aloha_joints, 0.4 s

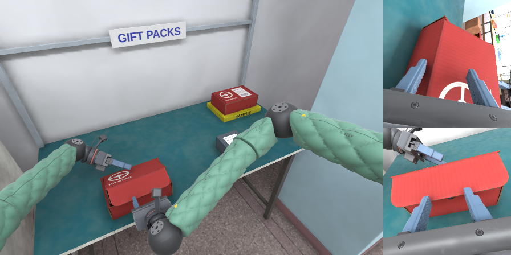R joints 78 -3 -112 108 7 -99 111, 619 307 133, 92 15 -36, 16 -99 0, 56. L joints 67 53 -84 72 145 -82 -53, 808 351 97, -29 -85 -44, -69 -12 71, 68. Torso joints 733. Base. Camera 148 303 773, 75 -26 -61, -32 -95 1
[1.164, 0.922, -1.465, 1.259, 2.533, -1.430, -0.919, 0.62, 1.367, -0.060, -1.946, 1.878, 0.115, -1.727, 1.936, 0.51, 0.733, 0.000, 0.000, 0.000]

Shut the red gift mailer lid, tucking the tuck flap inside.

[1.163, 0.926, -1.466, 1.268, 2.527, -1.422, -0.920, 0.62, 1.359, -0.069, -1.989, 1.823, 0.051, -1.701, 1.963, 0.51, 0.734, 0.000, 0.000, 0.000]
